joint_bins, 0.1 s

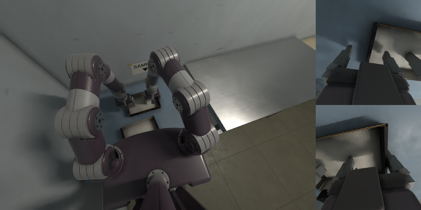R joints -17 42 27 91 3 19 9, 433 -73 13, 0 2 -100, 9 -100 -2, 94. L joints -11 38 25 101 0 16 16, 415 118 31, 0 0 -100, 8 -100 0, 94. Torso joints 735. Base. Camera 2 -14 771, 45 -11 -89, -23 -97 0

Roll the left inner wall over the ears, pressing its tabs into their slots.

128 119 127 134 124 131 132 254 128 122 127 131 128 132 128 255 128 128 128 128
